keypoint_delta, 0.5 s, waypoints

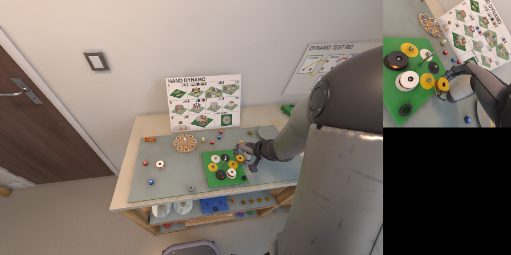R 212 481 310, 0 100 1, -40 -1 91, 28, tips 12 19 104, 20 60 105, 6 60 105, -8 34 49. Base. Camera 544, 0 69 72, 100 0 0

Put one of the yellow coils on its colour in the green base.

R477509494493499513504500486t500509499i499496499m500495498r500501499 B500500500
